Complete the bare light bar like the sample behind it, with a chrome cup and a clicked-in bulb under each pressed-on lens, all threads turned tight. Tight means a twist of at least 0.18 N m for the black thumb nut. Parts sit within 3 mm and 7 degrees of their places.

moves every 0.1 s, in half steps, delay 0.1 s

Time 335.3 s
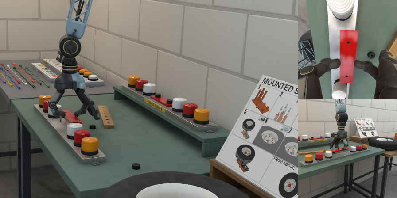C513 R427630713501600501590499543036t500469658i530604673m500528660r470600673e448447710

R478500489
R485502495500502500500
R492506498
R498506499
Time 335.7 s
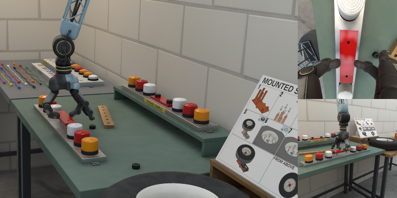C513 R423630711502600502591497542036t500469658i530604673m500528660r470600673e450449709

R501504498
R500504500
R500508500
R500510500
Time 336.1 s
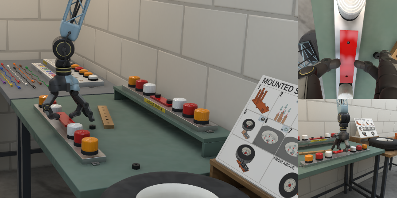C513 R423632711502600502591497542036t500469658i530604673m500528660r470600673e450450709

R500512500
R500514500
R500514500
R500512500
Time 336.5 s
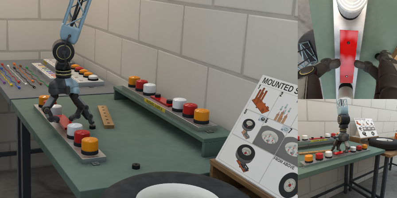C513 R423635711502600502591498542036t500469658i530604673m500528660r470600673e451453709

R501512498
R501510498
R500506500
hold
